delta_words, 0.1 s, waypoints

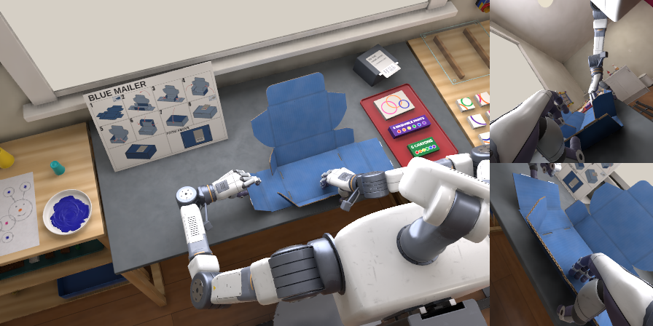R 294 1331 565, 1 100 -4, -69 3 72, 58, tips 15 11 124, 21 83 125, 4 83 125, -12 84 121, -27 86 109. L 26 1279 562, 75 60 27, -57 80 -20, 29, tips 16 -16 107, 16 -77 108, 6 -44 75, -10 -40 66, -21 -39 59. Base. Camera 1349, 0 89 46, 100 0 0

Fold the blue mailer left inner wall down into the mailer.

R right 2 down 10 away 1 tipnear 1 tipright 1 open 9t500500500i500500500m500518502r500500500l500500500 L right 12 down 6 away 6 tipright 1 open 1t500500500i500500500m500500500r500500500l499501500 B500500500
